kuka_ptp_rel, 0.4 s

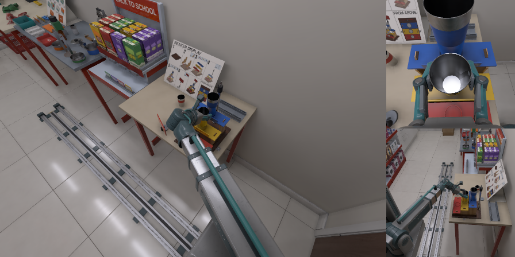R joints -66 89 52 52 -52 -69 -104, 467 519 1008, 82 2 -57, 2 -100 0, 50. Torso joints 658. Base. Camera 11 216 1638, 45 37 -81, 64 -77 0

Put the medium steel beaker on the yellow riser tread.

PTP_REL {A1 0.04, A2 -1.31, A3 -0.2, A4 -0.3, A5 -0.40, A6 0.83, A7 1.09}
GRIP(40.2)
